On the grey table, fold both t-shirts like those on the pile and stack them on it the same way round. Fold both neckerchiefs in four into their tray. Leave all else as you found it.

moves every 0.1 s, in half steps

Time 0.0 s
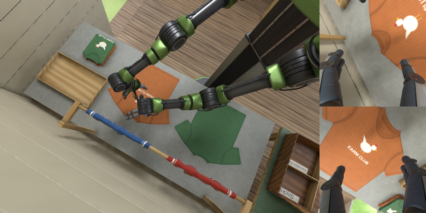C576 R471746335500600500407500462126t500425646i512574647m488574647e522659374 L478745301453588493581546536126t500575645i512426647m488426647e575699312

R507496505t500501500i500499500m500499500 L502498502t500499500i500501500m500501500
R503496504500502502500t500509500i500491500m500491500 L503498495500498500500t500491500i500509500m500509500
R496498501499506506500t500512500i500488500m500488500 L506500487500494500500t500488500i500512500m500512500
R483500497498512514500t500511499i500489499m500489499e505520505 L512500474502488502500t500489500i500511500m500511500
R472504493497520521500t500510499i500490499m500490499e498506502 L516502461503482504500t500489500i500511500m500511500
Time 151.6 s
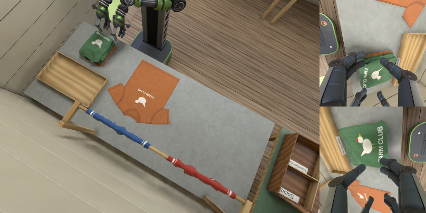C576 R413746448481593467551538577032t500475646i512524647m488524647e431719567 L440746433481592467449462423033t500525646i512476647m488475646e539722490

B529556498
B531560499
B533563499
B534565498
B534566498
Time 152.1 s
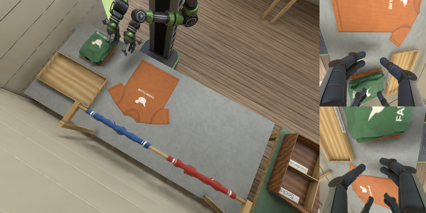C576 R432746419481593468551538577032t500475646i512524647m488524647e450719538 L459746403481592467448462423033t500525646i512476647m488475646e558722461

B533565498
B533564499
B531561498
B530558499
B527553498
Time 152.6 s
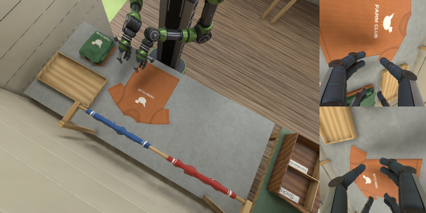C576 R452746389481593468552538577032t500475646i512524647m488524647e470719508 L479746374481592467448462423033t500525646i512476647m488475646e577722430

R499498504 B524547499
L499498504 B521540499
B517533499
B513526499
B509518500
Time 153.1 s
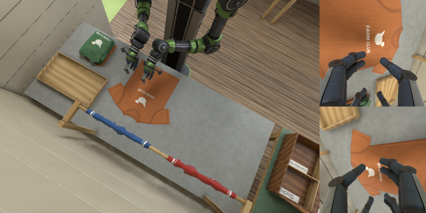C576 R463746373480593468552537577032t500475646i512524647m488524647e483719490 L489746357481593467448462424033t500525646i512476647m488475646e589722411

B505509500
hold
hold
hold
hold
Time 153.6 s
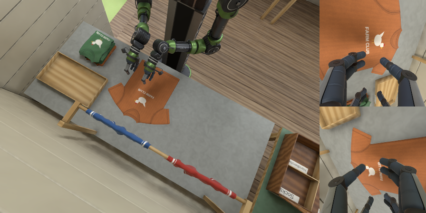C576 R463746372481593468552538577032t500475646i512524647m488524647e484719488 L489746356481592467448462424033t500525646i512476647m488475646e591722409

hold
R503500495t500501500i500498500m500499500 L503500495t500499500i500501500
R500500488502502500500t500503499i500497499m500498499 L507500483502498500500t500497499i500502500m500501500
R494500475504502497500t500506499i500495499m500495499 L510500466506494499500t500494498i500504499m500504499
R486504456507504495500t500502500i500498500m500498500 L516504440510490496500t500498500i500501500m500501500
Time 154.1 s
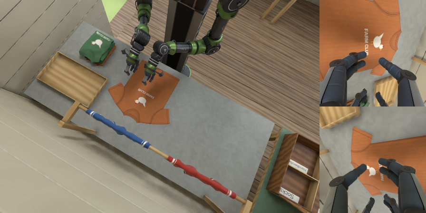C576 R463746370481593469553537577025t500479645i512521646m488522646e484719486 L490746353481593468449463422027t500521644i512478646m488477646e590722409

R481508438510506490500t500504499i500497499m500497499 L520508415513486496500t500496499i500503499m500503499
R475516423514506489500t500498500i500502500m500501500 L525516394517484495500t500502501i500500501m500501501
R467522414516508487500 L524522380519482495500
R462530409516508487500t500497501 L522530377521480494500
R456536410516508487500m500501501 L516536378521480494500
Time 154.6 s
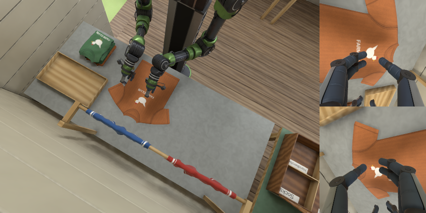C576 R457750355487597479559525577028t500477645i512522646m488522646e484722466 L495751333488597479457475413027t500523645i512478647m488478647e580722407

R455542412516508487500 L508540383521480494500
R451544417516510487500 L503542388519480493500
R448550420518512487500 L498550391519480493500
R444556424518514487500 L492556396519480491500
R440564433518516487500 L488564405519482491500
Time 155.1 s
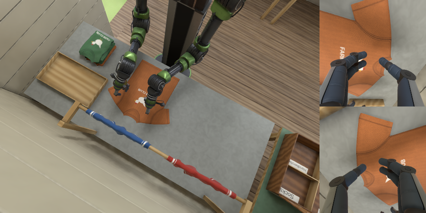C576 R448760339495599491566510575029t500476646i512522646m488522647e480720443 L495760311495599491468490406027t500523645i512478647m488478647e566721394

R440566443516516489500 L486566417519484491500
R446560456515514491500 L487560433515486491500
R456548469511510494500 L488548451511488494500
R473532482 L491530471
hold
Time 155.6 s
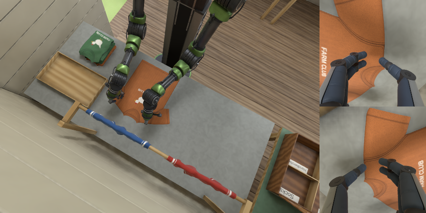C576 R438771331500600500572500570029t500476646i512522646m488522647e475716427 L492771300500600500475500403027t500523645i512478647m488478647e556716381

hold
L502500500500500500500
R500498502
hold
hold
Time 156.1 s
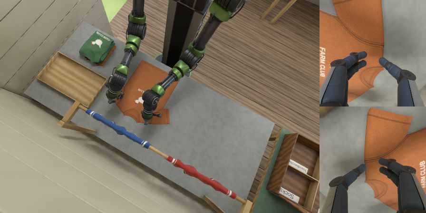C576 R438771331500600500572500570029t500476646i512522646m488522647e474715427 L492771300500600500476500403027t500523645i512478647m488478647e555715380

R506504497500502500500 L506504497
R511510494 L511510494500498500500
R516522489500504500500 L516522489500496500500
R520530486500506498500 L520532486500494500500
R516538487 L516538489
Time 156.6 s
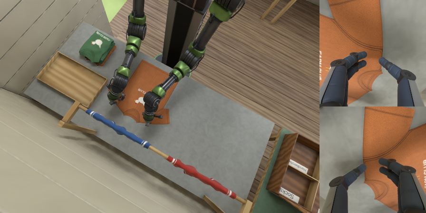C576 R440774329500600500573500568029t500476646i512522646m488522647e475715425 L494775298500600500477500403027t500523645i512478647m488478647e556715380

R511542492498504498500 L511542492500496498500
R506540497498504500500 L505538495
R502532500 L502532500
R500520502
R500510502500500500500 L500510502
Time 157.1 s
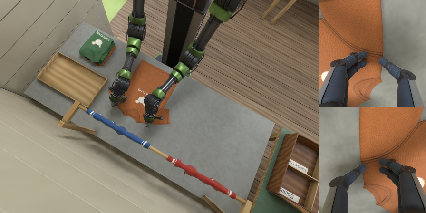C576 R441781328500600500575500566029t500476646i512522646m488522647e475714424 L495781297501600501479501402027t500523645i512478647m488478647e555715379

R500502502
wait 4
L500496502
L498496502
R500498502
hold
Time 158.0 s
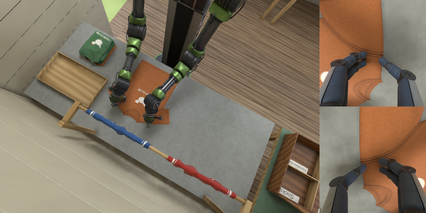C576 R441781328500600500575500567029t500476646i512522646m488522647e475714423 L495781297501600500479500402027t500523645i512478647m488478647e555715379

hold
hold
R500506502 L502504502
R500512502 L502510502
R500514502 L502514502
R500512502 L500514502
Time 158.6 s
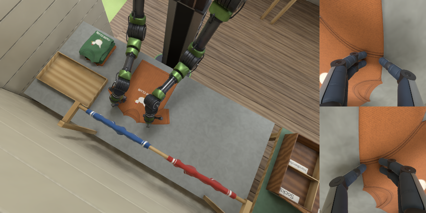C576 R441783328500600500575500567029t500476646i512522646m488522647e474714423 L495783297501600500479500402027t500523645i512478647m488478647e555715379

R500510502 L500512502
R500510502 L500510502
R500508502 Lm500499500
L500508500i500499500
Ri500500501 Lm500499500
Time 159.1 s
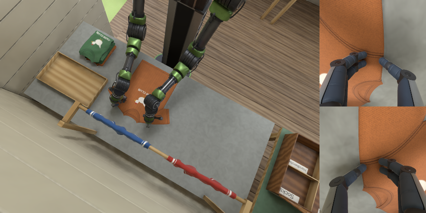C576 R441783328500600500575500567028t500477645i512522646m488522646e474713423 L495783297501600500479500402028t500523645i512478647m488478646e555714378

Rt500501500 Li500499500
hold
Rm500499500
hold
Lt500501500
Rt500504500i500496500m500496500 L503506504t500497500i500504500m500503500
R503506506t500505500i500495500m500495500 L503506506t500496500m500504500
R505506507i500495500 L503506508t500496500i500504500m500504500
R508506509t500505500i500495500m500495500 L504506510t500496500i500504500m500504500
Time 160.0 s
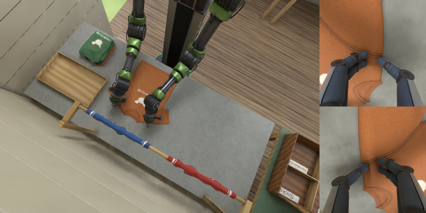C576 R441783328501600500575500567020t500481645i512518646m488519646e474714423 L495783297501600500479500402022t500519645i512481646m488481646e555715378

R508506511t500504500i500496500m500496500 L504506511t500496500i500504500m500504500
R508506511t500504500i500496500m500496500 L504506513t500496500i500504500
R508506511t500504500i500496500m500496500 L504506513t500496501i500504501m500503501
R508506509t500504500i500496500m500496500 L504506513t500496501i500503501m500503501
R508506509t500504501i500496501m500496501 L504508513t500496500i500504500m500503500
